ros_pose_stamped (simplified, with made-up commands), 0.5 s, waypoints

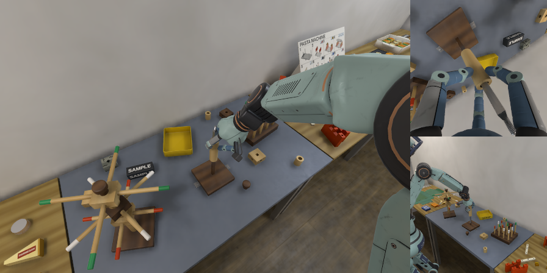R 468 269 215, 13 47 -87, 22 84 49, 26, tips 0 -19 145, 18 12 147, -18 11 147. Base. Head 11 48. Camera 49 224 721, 66 13 -74, 19 -98 0
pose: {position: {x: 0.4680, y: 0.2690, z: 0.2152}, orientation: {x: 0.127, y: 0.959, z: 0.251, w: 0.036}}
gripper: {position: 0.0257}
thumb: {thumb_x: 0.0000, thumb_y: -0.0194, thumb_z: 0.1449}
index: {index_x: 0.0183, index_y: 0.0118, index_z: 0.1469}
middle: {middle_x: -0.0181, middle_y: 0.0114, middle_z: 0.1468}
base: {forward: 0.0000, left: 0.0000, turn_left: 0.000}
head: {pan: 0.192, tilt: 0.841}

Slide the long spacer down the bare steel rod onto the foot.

pose: {position: {x: 0.4680, y: 0.2690, z: 0.1252}, orientation: {x: 0.126, y: 0.958, z: 0.255, w: 0.036}}
gripper: {position: 0.0107}
thumb: {thumb_x: 0.0000, thumb_y: -0.0088, thumb_z: 0.1408}
index: {index_x: 0.0019, index_y: 0.0014, index_z: 0.1377}
middle: {middle_x: -0.0018, middle_y: 0.0018, middle_z: 0.1381}
